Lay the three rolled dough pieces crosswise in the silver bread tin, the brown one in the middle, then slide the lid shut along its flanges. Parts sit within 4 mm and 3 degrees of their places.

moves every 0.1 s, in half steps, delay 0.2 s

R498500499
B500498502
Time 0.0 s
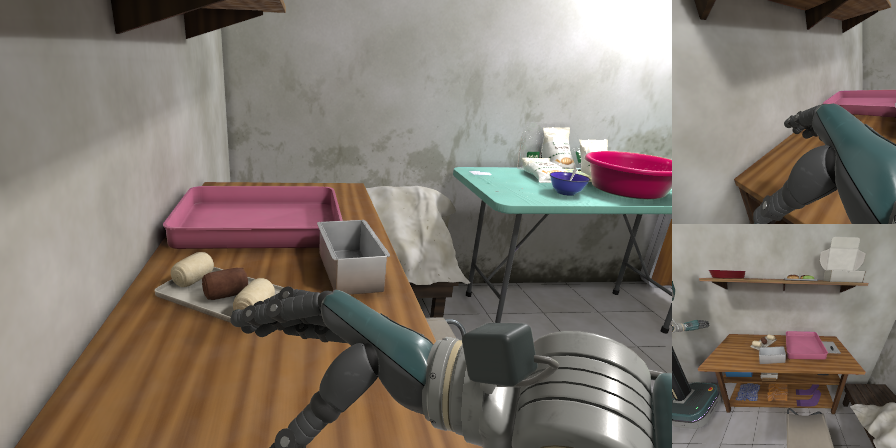C522 R488557323415553496470460587096t515488623i521606624m504606625r487607622l472604602e609534267

B501492506
B502483512
B504474518
B505466524
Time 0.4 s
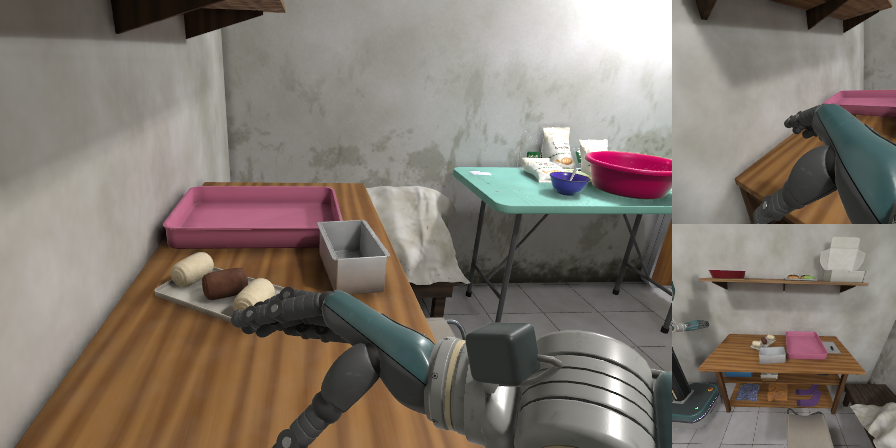C522 R489557322415553494469460586096t515488623i521606624m504606625r487607622l472604602e612534268

B506460528
B507454532
B508451535
B509448537
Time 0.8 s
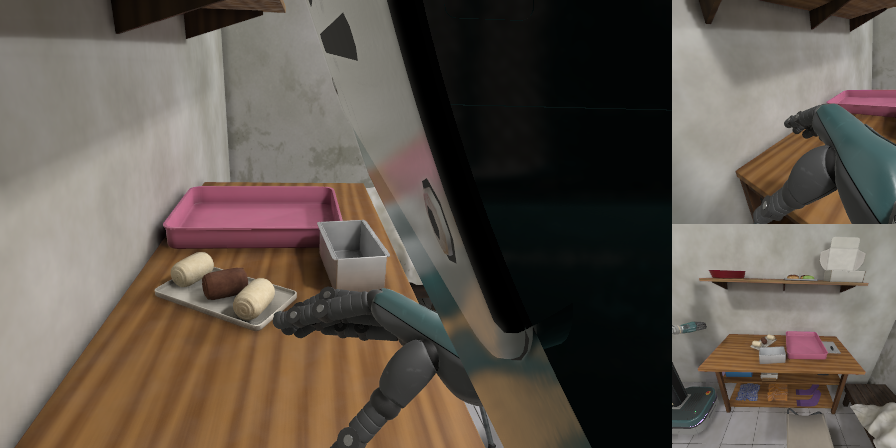C522 R501557323416553488463460583096t515488623i521606624m504606625r487607622l472604602e627534278

B509447538
B509447538
B508449537
B508452534
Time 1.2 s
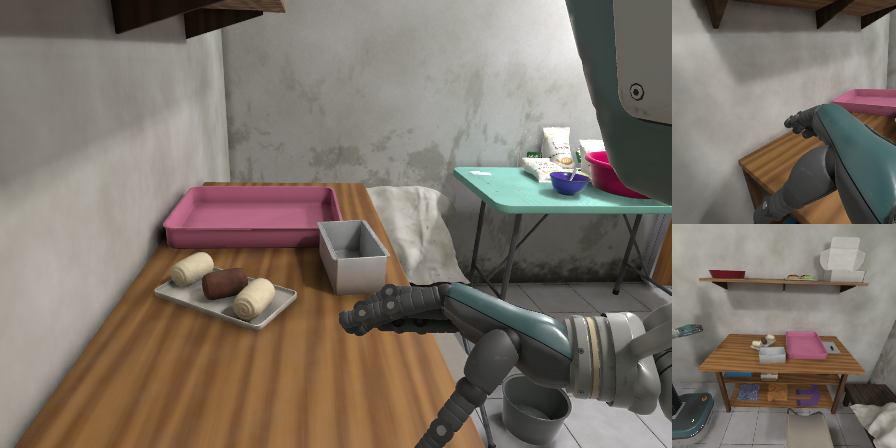C522 R517557325418553478454460579096t515488623i521606624m504606625r487607622l472604602e647534295

B507457531
B506463527
B504469523
B503476517
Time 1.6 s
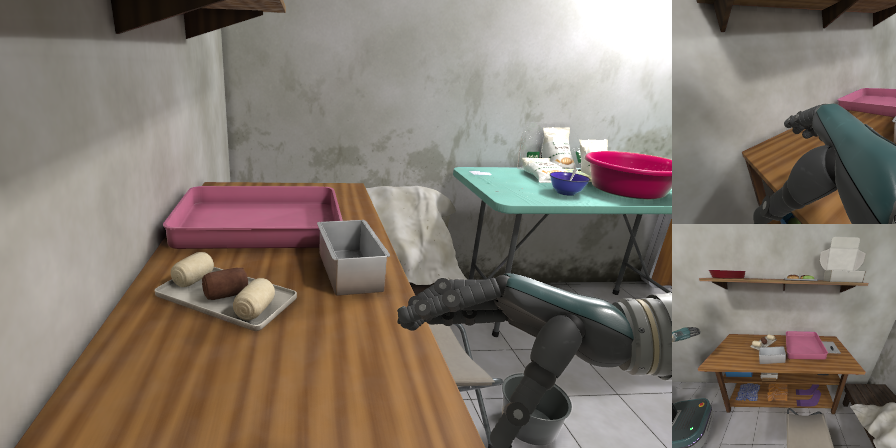C522 R530557328420553471446460574096t515488623i521606624m504606625r487607622l472604602e661534310

B502485511
B501493505
B500495505
B501489511
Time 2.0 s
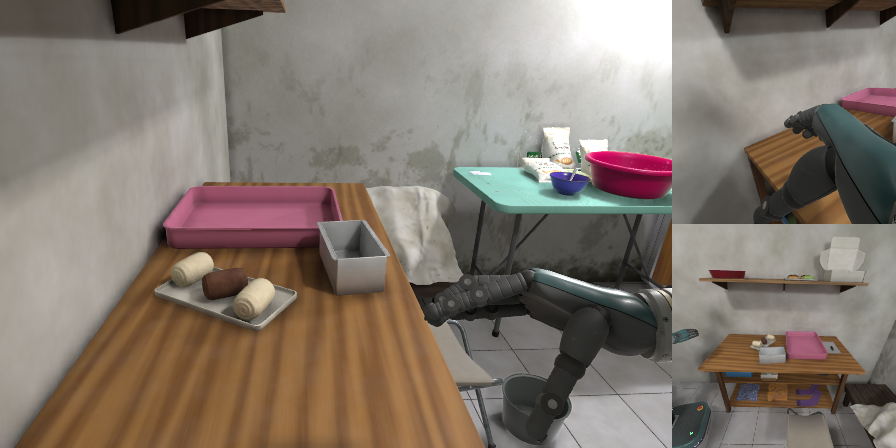C522 R534557330421553468444460572096t515488623i521606624m504606625r487607622l472604602e667534316

B502478521
B503467530
B503459537
B504453542
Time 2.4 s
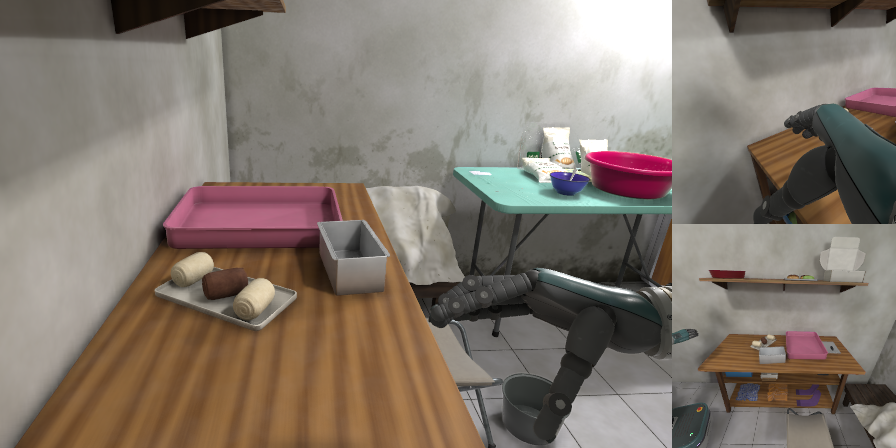C522 R538557330423553464440460569096t515488623i521606624m504606625r487607622l472604602e672534324

B505450545
B505449547
B505450547
B505453544
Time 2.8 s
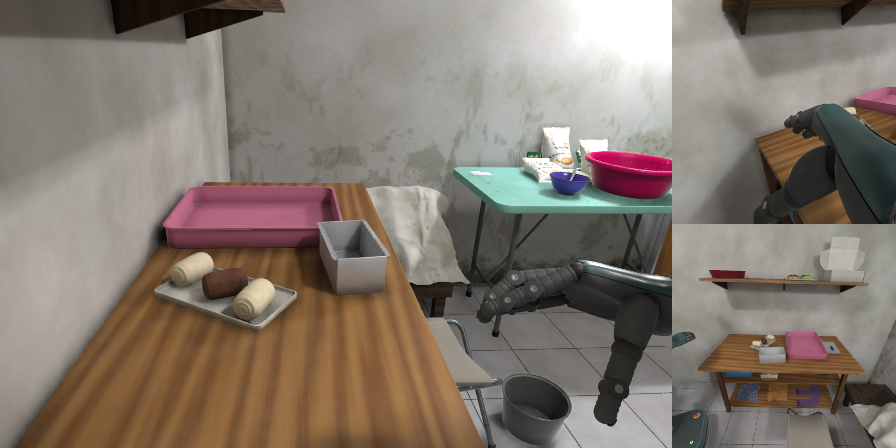C522 R552557334428553454432460561096t515488623i521606624m504606625r487607622l472604602e685534344

B505457540
B504463534
B502471527
B501481518
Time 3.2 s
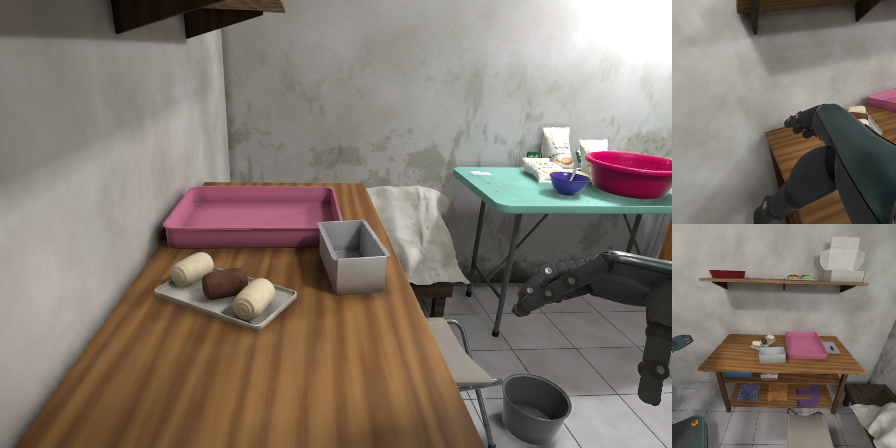C522 R562557338434553446425460552096t515488623i521606624m504606625r487607622l472604602e693534364

B501491509
B501495506
B503489513
B506477527
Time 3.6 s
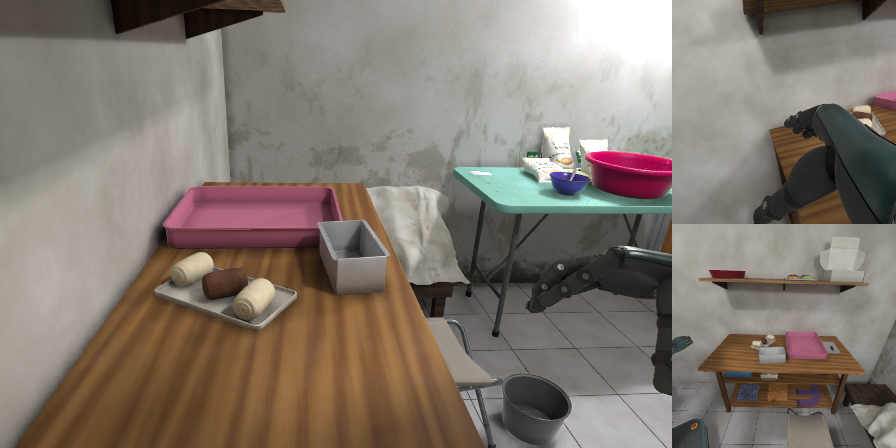C522 R565557339436553444423460549096t515488623i521606624m504606625r487607622l472604602e694534371

B509466540
B511458550
B513453556
B514451558
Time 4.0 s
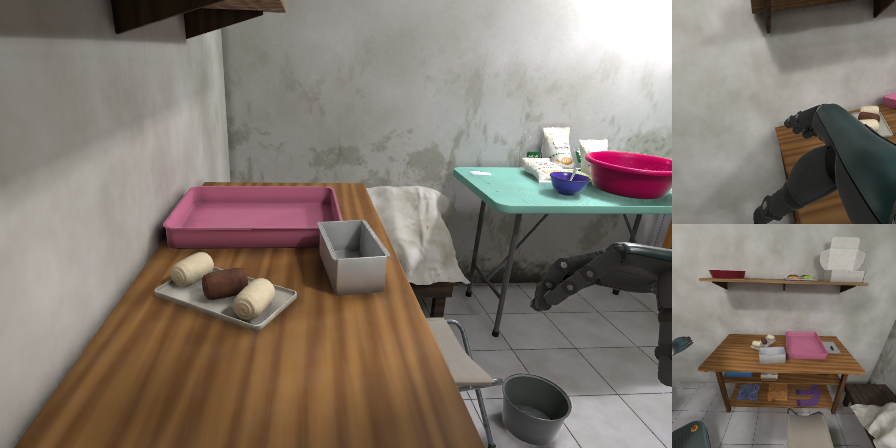C522 R570557343442553438418459541096t515488623i521606624m504606625r487607622l472604602e696534388

B514452556
B513457552
B511464544
B508473534
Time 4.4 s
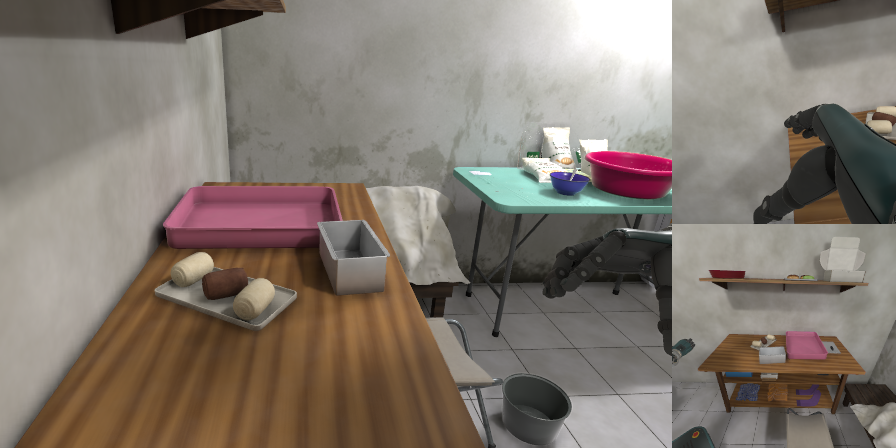C522 R577557352453553429413460528096t515488623i521606624m504606625r487607622l472604602e693534416

B504483521
B502492510
B504493508
B509486517
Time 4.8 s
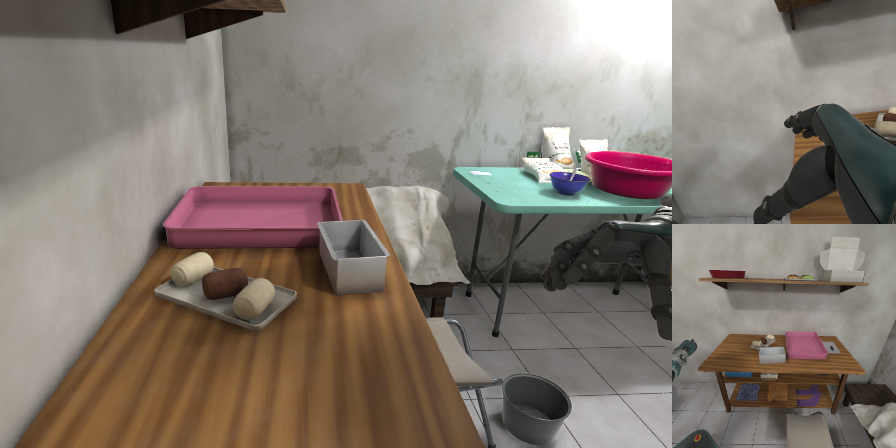C522 R578557356459553426411460521096t515488623i521606624m504606625r487607622l472604602e690534427

B516474530
B523463541
B528455549
B531452554
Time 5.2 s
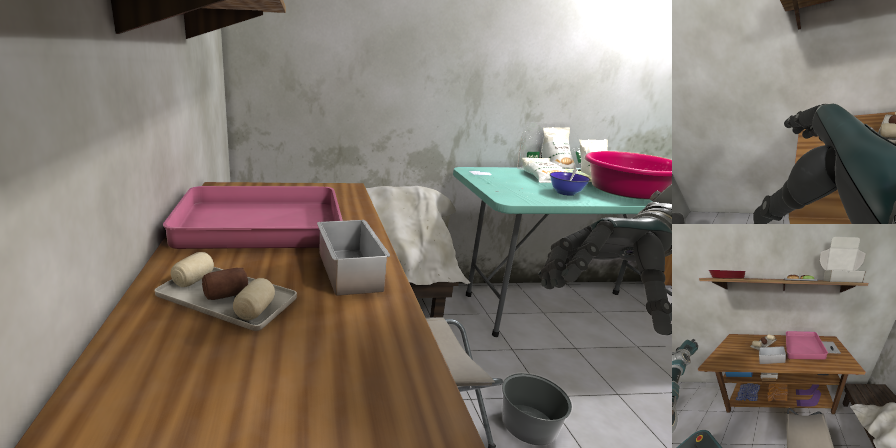C522 R578557360464553423410459514096t515488623i521606624m504606625r487607622l472604602e684534442

B531451556
B530454554
B527458549
B523465541
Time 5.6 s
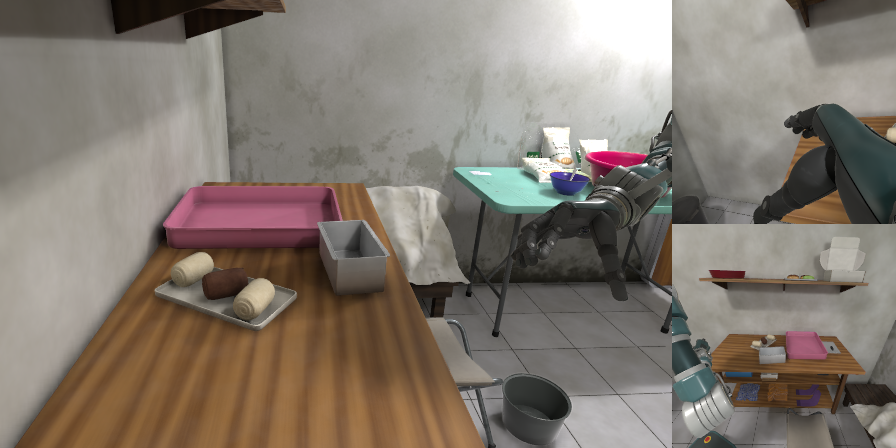C522 R576557375477553418409460500096t515488623i521606624m504606625r487607622l472604602e668534471

B517473532
B511483520
B505493509
B504495505
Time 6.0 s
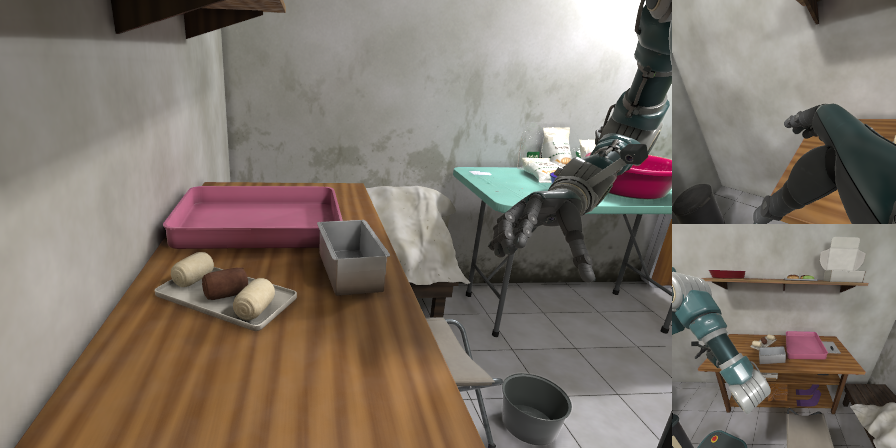C522 R572557383485553416409460491096t515488623i521606624m504606625r487607622l472604602e655534487

B508488510
B516477519
B524467527
B530459532
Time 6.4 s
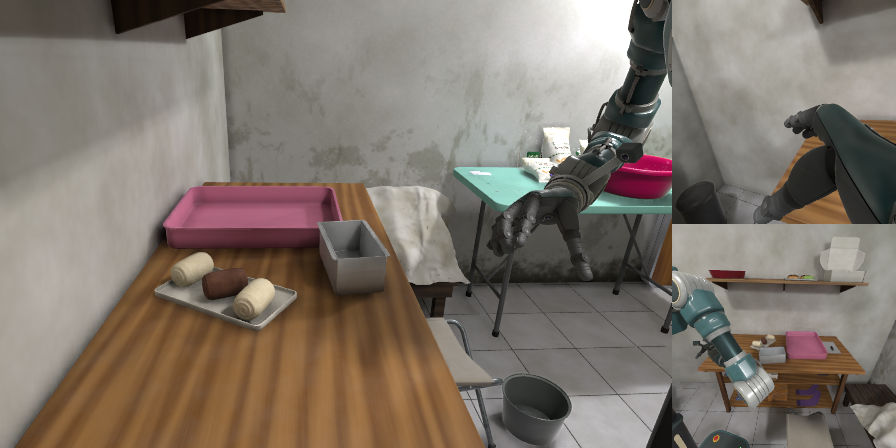C522 R572557384487553416409459488096t515488623i521606624m504606625r487607622l472604602e650534493

B534454537
B537451541
B539449543
B539449543
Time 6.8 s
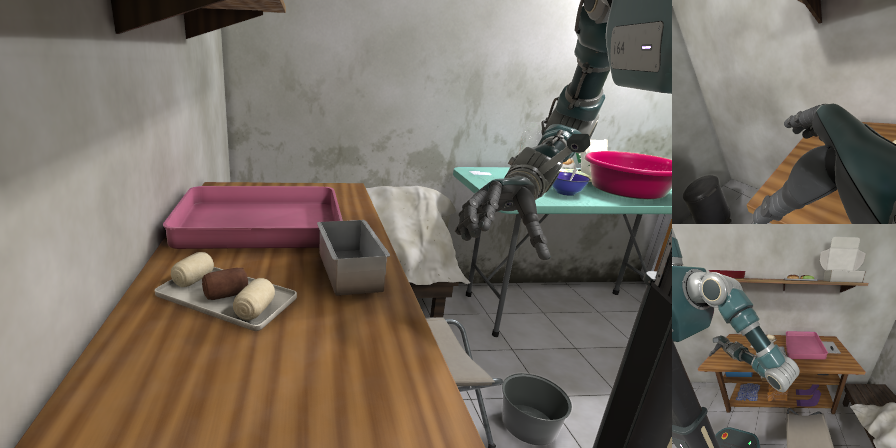C522 R563557400496553415411459479096t515488623i521606624m504606625r487607622l472604602e631534515

B538450542
B536453540
B533457537
B528463531
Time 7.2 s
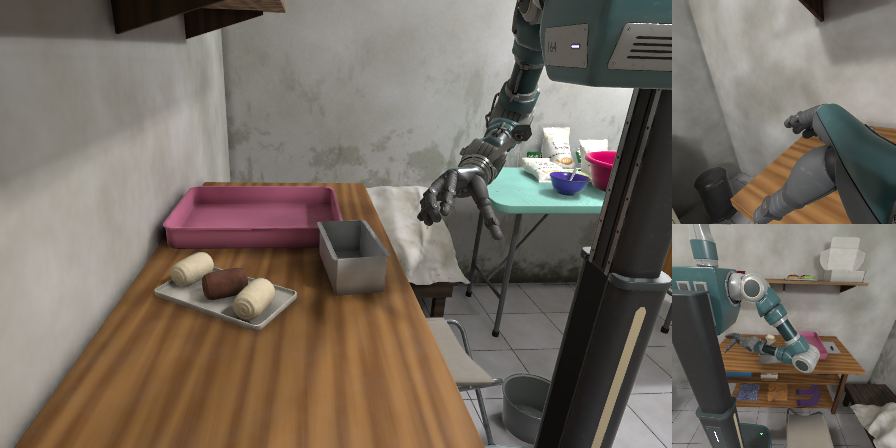C522 R552557415507553415414460468096t515488623i521606624m504606625r487607622l472604602e605534537

B522470525
B516479518
B509488511
hold
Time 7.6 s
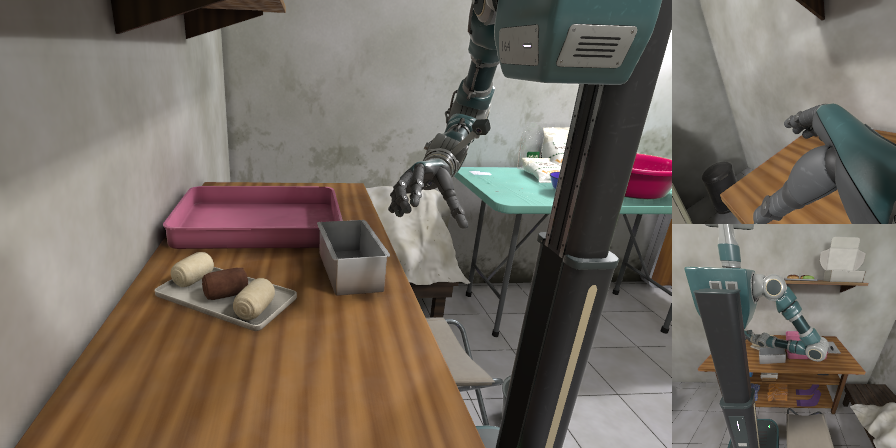C522 R543557423513553416417460462096t515488623i521606624m504606625r487607622l472604602e587534549

hold
hold
hold
hold
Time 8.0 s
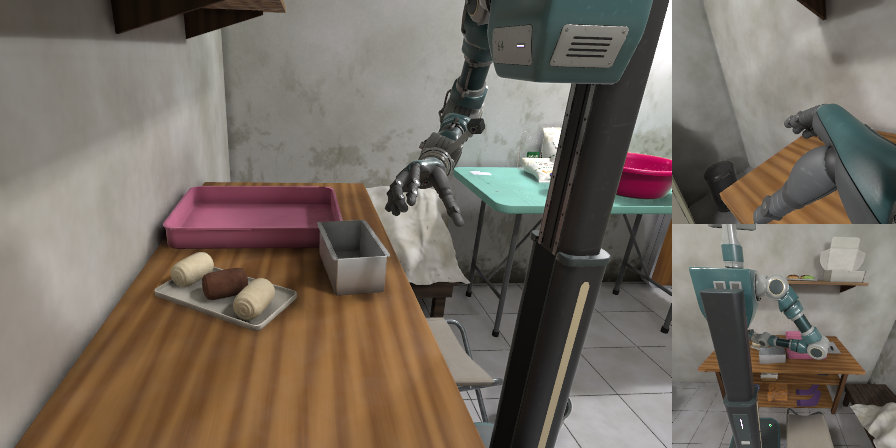C522 R544557423514553416417460461096t515488623i521606624m504606625r487607622l472604602e586534549

hold
hold
hold
hold
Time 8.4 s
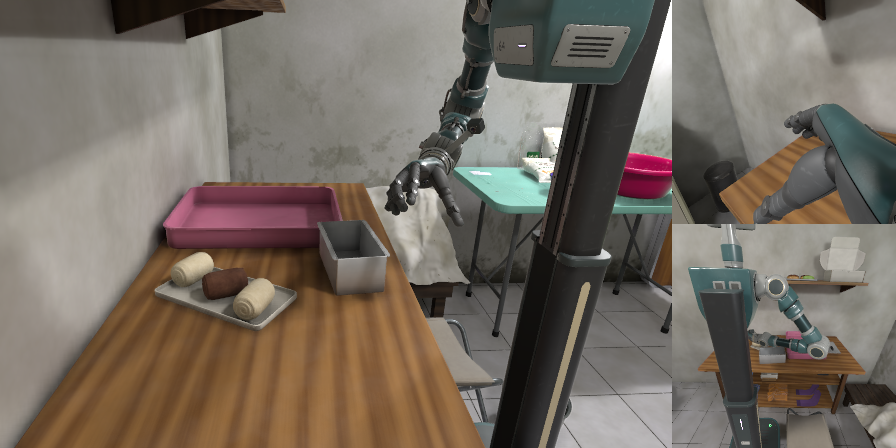C522 R543557423514553416417460461096t515488623i521606624m504606625r487607622l472604602e586534550

R501500498i499500500m500496500
Ri497500500m500476497r500484501l500495502
Ri496500500m501449480r500456492l502471507
Ri495500500m502445456r502438465l506442491
Rm502465456r503452448l507441463
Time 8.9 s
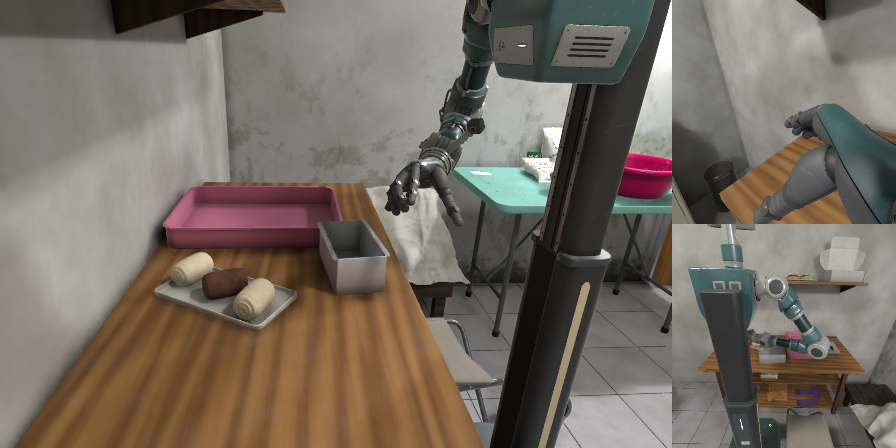C522 R543557423514553416417460461095t515488623i519606624m504591624r487597623l472601604e586534550

Rm501488473r502478457l505467455
Rm501497492l501493467
Rm500499495r500500495l500500489
Rr500500498l500500495
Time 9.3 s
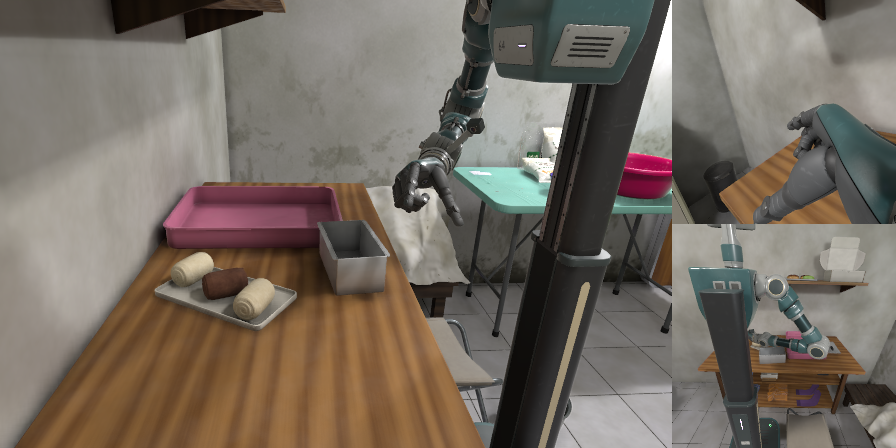C522 R543557423514553416417460461072t515488623i515605624m506544578r490539571l479538568e586534550

Rr500500498
Rl501500498
Ri500498501r500501498l501500499
R494500500502502501500t500506502i500488502
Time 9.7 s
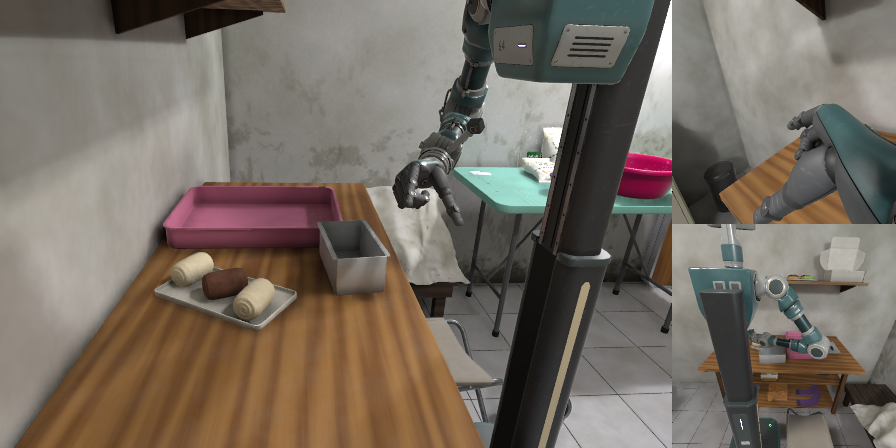C522 R543557423514553416417460461072t515488623i515605624m506544574r490539568l478539560e586534550

R484500503505502504500t500511501i500483501
R466498508512506508500t500511501
R444498515518510510500t500511500i500497500
R425498522523514512500t500504500i500498500
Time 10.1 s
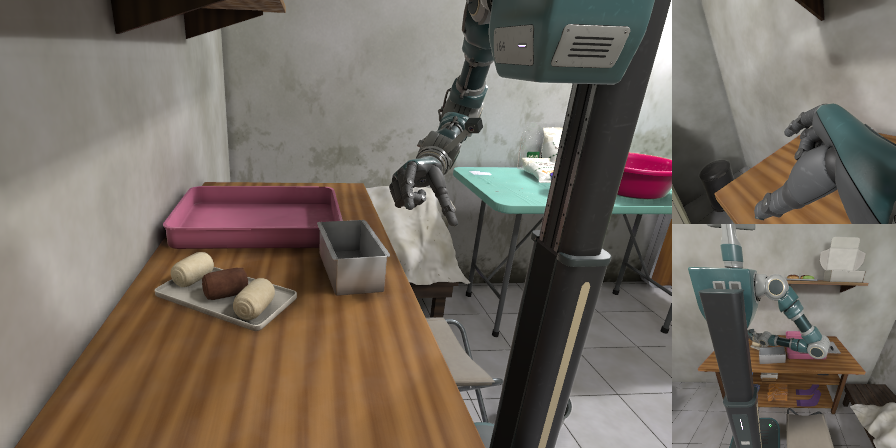C522 R539557425510556418417459461054t515498625i515589625m506544574r490540566l479539560e584534550

R410502529528516516500t500508501i500488500m500500499r500500498l500501499
R401504532531520514500t500502500i500498500m501500500r500500499l500501500
R398504534529522514500t500506500i500495500m501500500
R397504531528524511500t500501499i500505500m500500501r500500501l500500501e451504488
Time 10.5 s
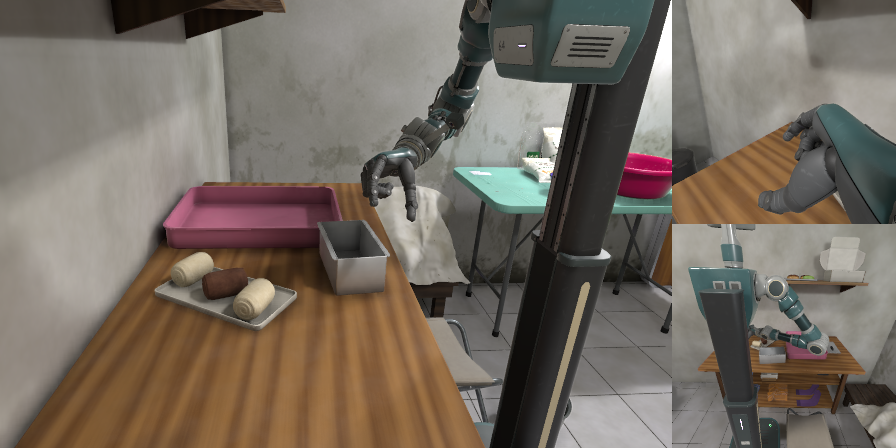C522 R521558431496571430417458463043t515505625i515582625m506544574r490540565l479539559e576533550

R397508531529526508500
R396510533530528506500
R399512532528530505500
R399512532527530502500
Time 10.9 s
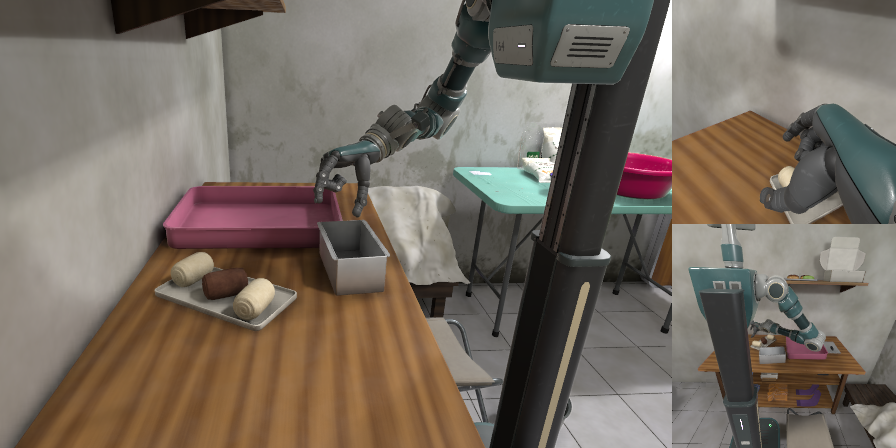C522 R498560439480583448413460470044t515507624i515586625m506544575r490540566l479539560e566535546

R401514531526530498500e448512460
R401514531525532496500e443508456
R404516529523532495500e445510450
R409516527521532492500e446508446
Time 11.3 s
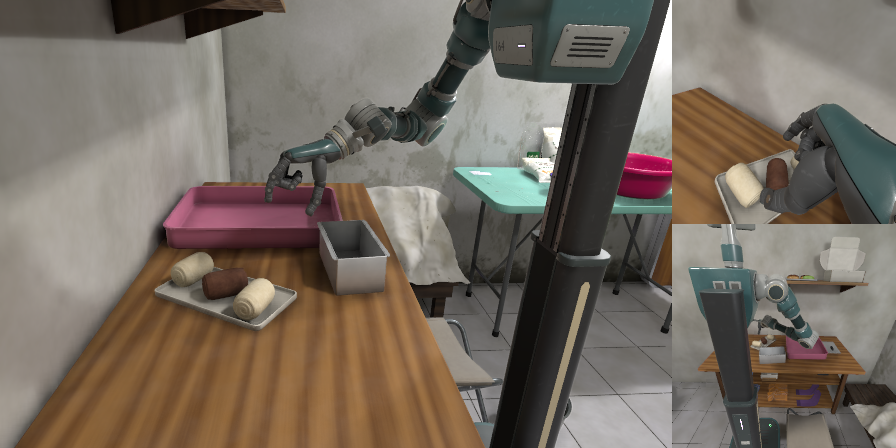C522 R476563446472591469408466482044t515506624i515587625m506544575r490540566l479539560e555538537

R413518526520532490500e443504443
R416516525521532488500e442500439
R420516524519532487500e441496436
R425516522520532485500e439490436
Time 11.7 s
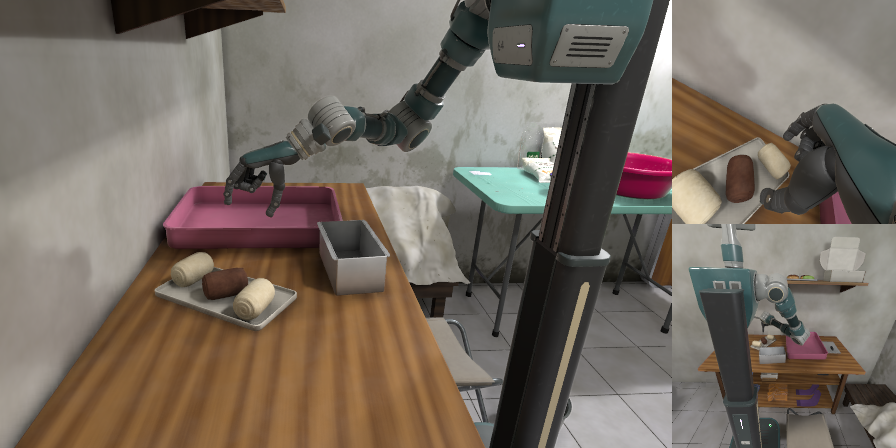C522 R457568453475596489403474499044t515506624i515587625m506544575r490540566l479539560e544539526

R430516521518532483500e440484434
R436514517518530483500e440478432
R442514515518530483500e441472430
R449514513519530481500
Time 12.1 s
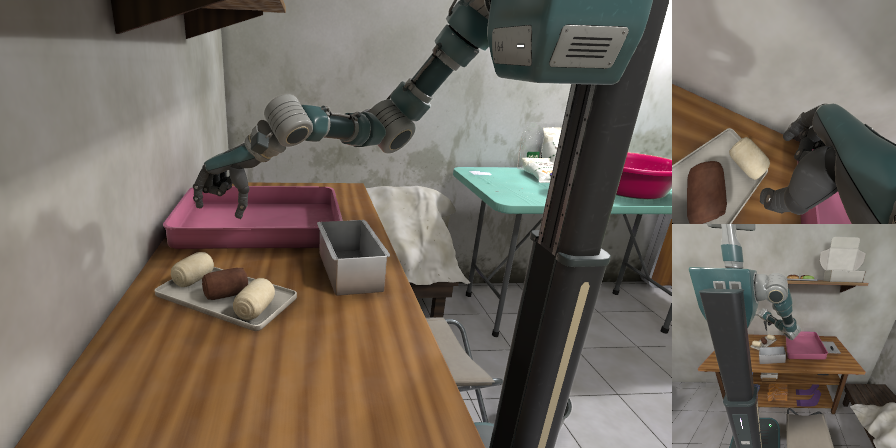C522 R443571458486599507403485518044t515506624i515587625m506544575r490540566l479539560e531536512

R454512512518528478500
R461508508517524480500
R468506506514522484500
R480506504513518487500
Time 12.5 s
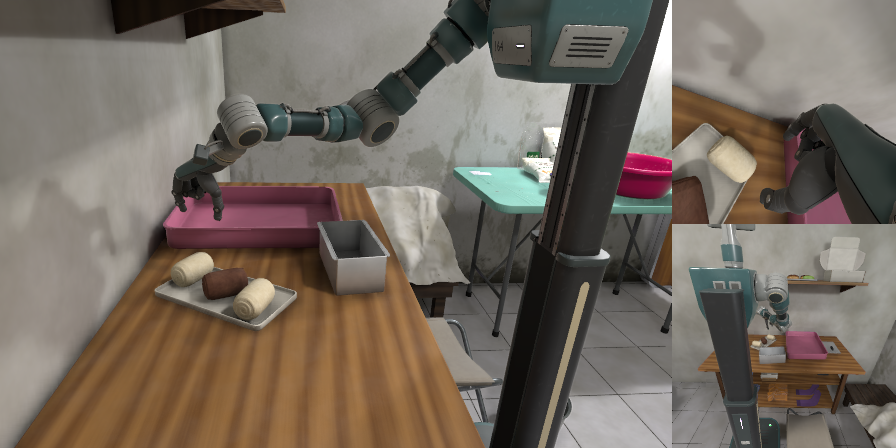C522 R433574461504598521407496536044t515506624i515587625m506544575r490540566l479539560e520528497

R489502503509512490500
R496500501506506496500
hold
hold
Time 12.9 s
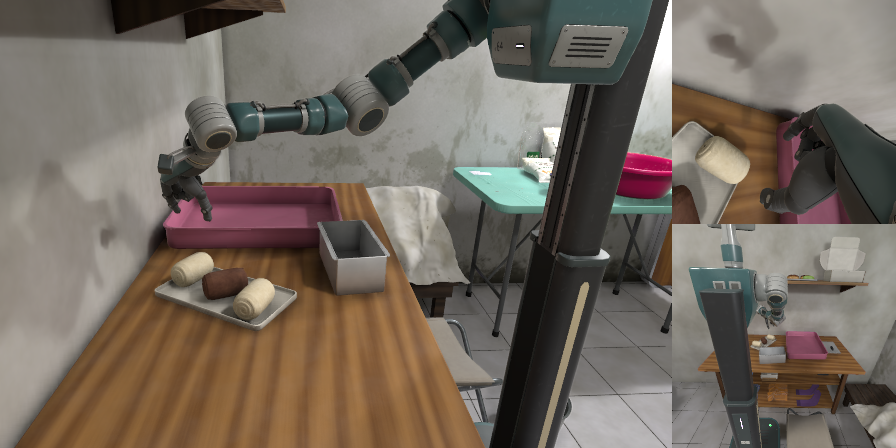C522 R430575462513596526410500544044t515506624i515587625m506544575r490540566l479539560e515522488

hold
R503500499
hold
R505498497
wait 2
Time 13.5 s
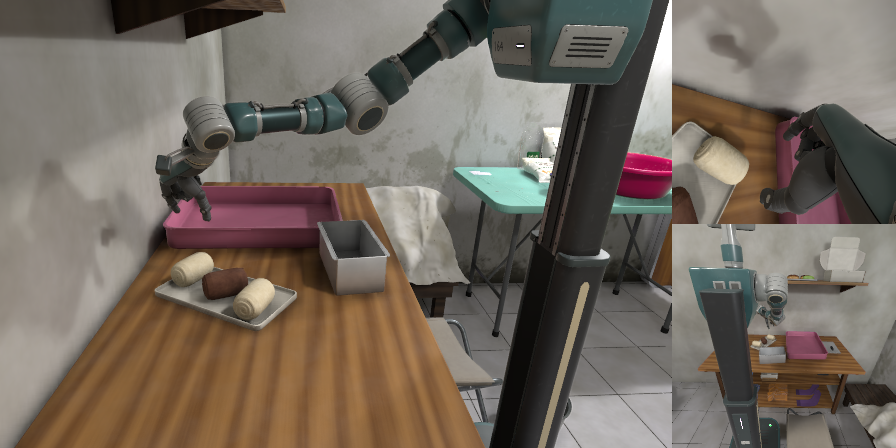C522 R430575462513596526410500544044t515506624i515587625m506544575r490540566l479539560e515522488

hold
R503500499
R503510497e497506497
R503526497e497522497
R503542499e497536495
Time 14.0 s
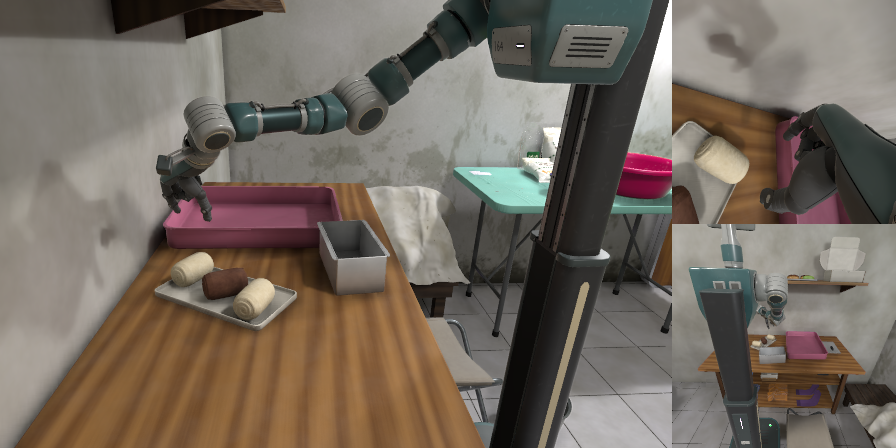C522 R430576462513596526410500544044t515506624i515587625m506544575r490540566l479539560e515522488

R501550498e498540493
R503550499e498542493
R503544499e499540496
R504536499e498538499
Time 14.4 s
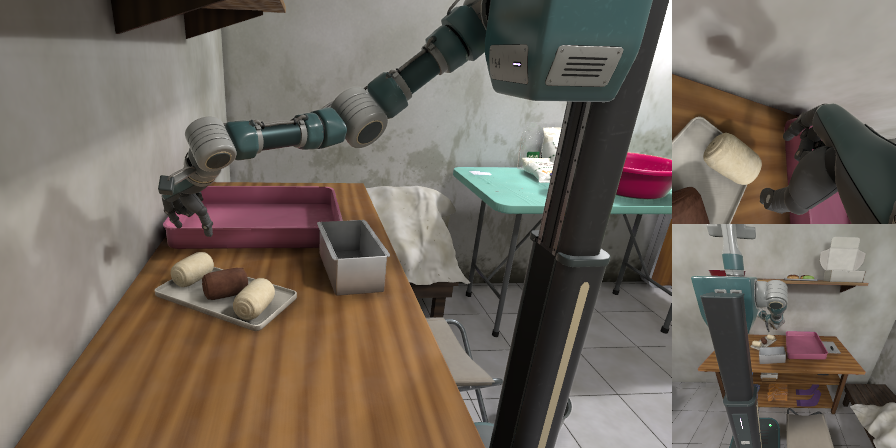C522 R430586462513596527410500544044t515506624i515587625m506544575r490540566l479539560e515531488

R503524499e496536501
hold
hold
hold
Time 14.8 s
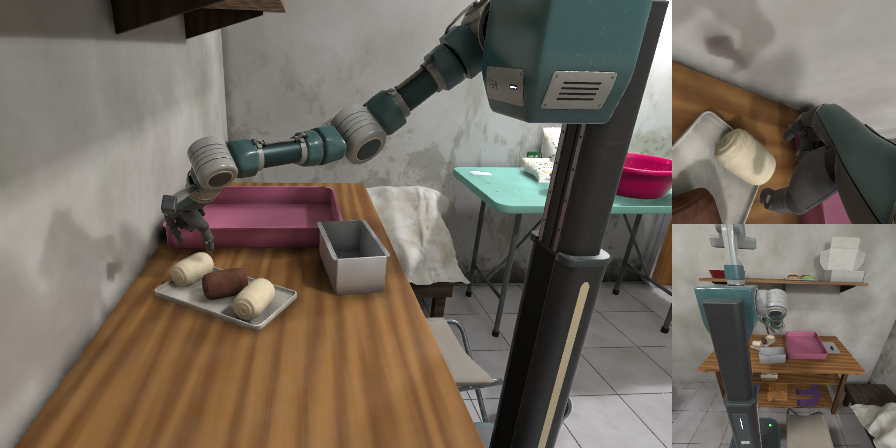C522 R430592462513596526410500544044t515506624i515587625m506544575r490540566l479539560e515538488

hold
hold
R501504496t500501500
R501510496
R497520495
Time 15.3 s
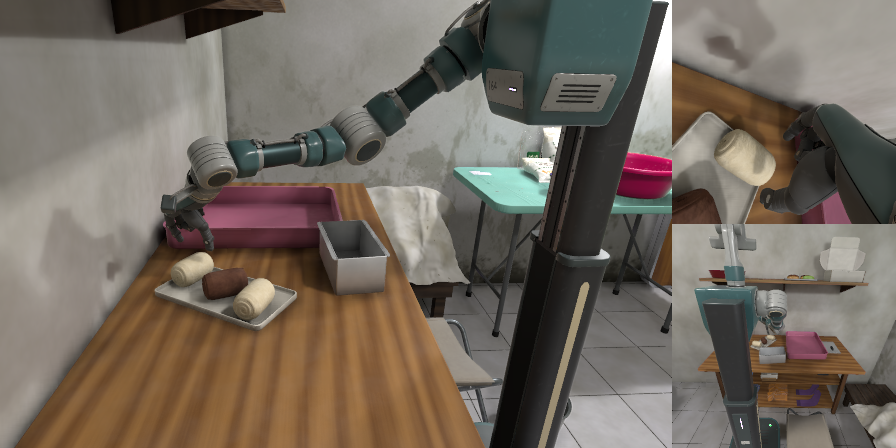C522 R430592462513596526410500544044t515506624i515587625m506544575r490540566l479539560e515538488

R496528494498498499500
R496532494
R499534497
R501534496
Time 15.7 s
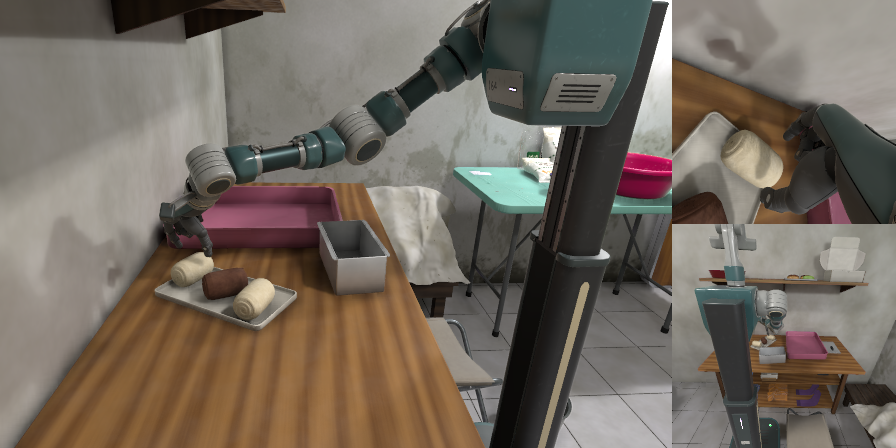C522 R429596461513596526410501543043t515507624i515587625m506544575r490540566l479539560e514537485

R503532497e492486487
R503524499e490484492
R502514501e492488493
Re496494492
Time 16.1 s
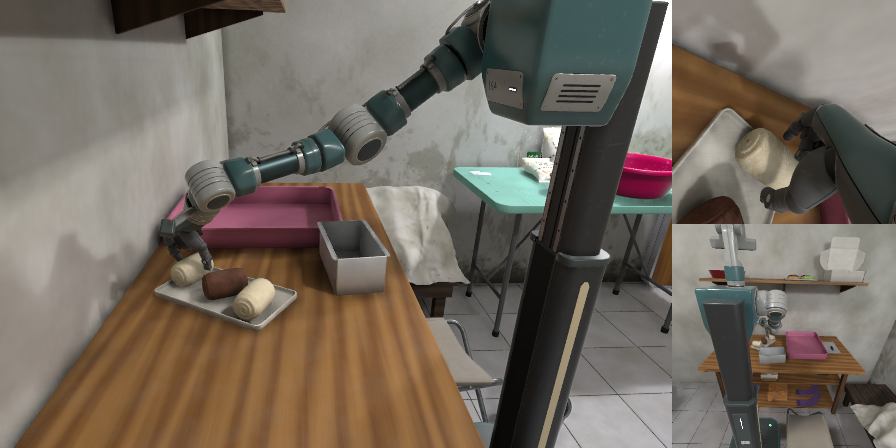C522 R429604460513596526410501543043t515507624i515587625m506544575r490540566l479539560e513535483

R503500497
hold
hold
hold
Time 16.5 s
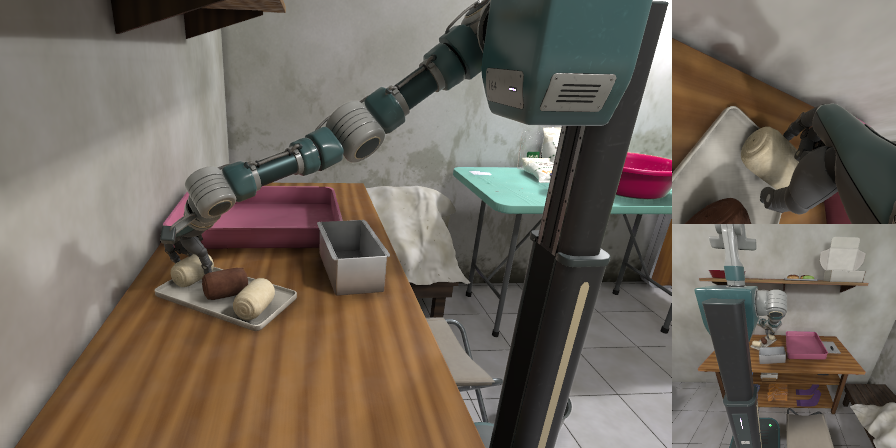C522 R429605460513596526410501543043t515507624i515587625m506544575r490540566l479539560e513535482

hold
hold
R504496501
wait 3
Rt500503500i500497500
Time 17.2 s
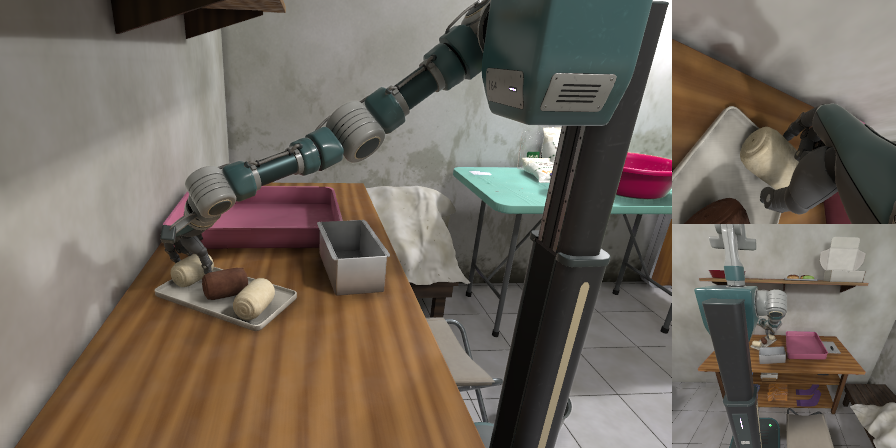C522 R429605461513596526410501543043t515507624i515587625m506544575r490540566l479539560e513535483

Rt500505500i500495500
Rt500505500i500495500
Rt500505500i500495500
Ri500495500
Rt500504500i500495500
Rt500499500i500499500
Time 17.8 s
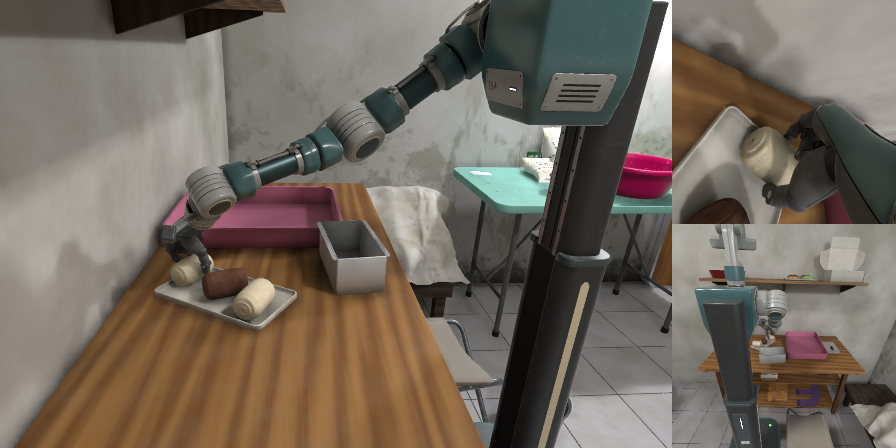C522 R429605461513596526410501543033t515513624i515580625m506544575r490540566l479539560e513535483

Rt500504500i500495500m500500498r500500499l500500499
Rt501509499i501491499m500500497r500500497l501500497
Rt501510499m500500497
R503496499t500512499i501489499m500500497r500500497
R503490499m500500497r500500497l501500498
R503478499m500500497l500500498
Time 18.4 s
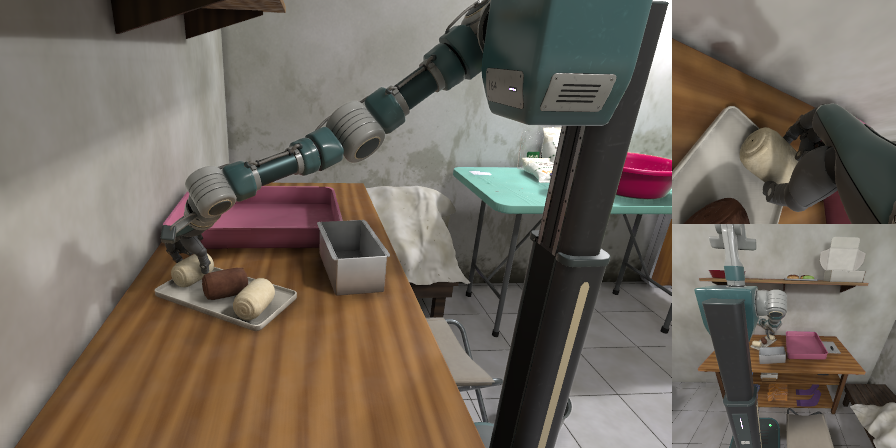C522 R429605461513596526410501543031t515515624i515577625m506544571r490540563l479539557e513535483

R504458499m500500497r500500497l500500498
R504440499m500500497r500500497l500500498
R508426501500496500500
R514422503503492499500t501511498i501489498m500500497r500501497l500501498
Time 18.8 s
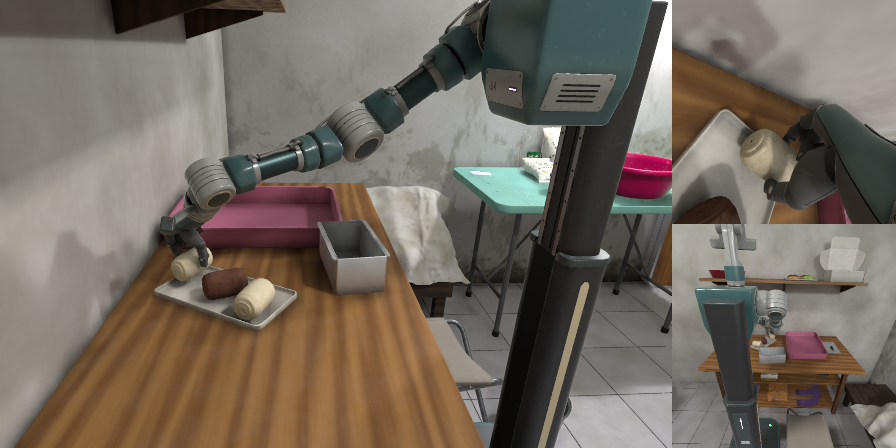C522 R429598461513596526410500543028t515517624i515576626m506544567r490540560l479540555e513536487

R525434506503484499500
R535450508503476497500e509512562
R544468513504468495500t500510499m500501498r500501499l500501498
R550480514504464495500
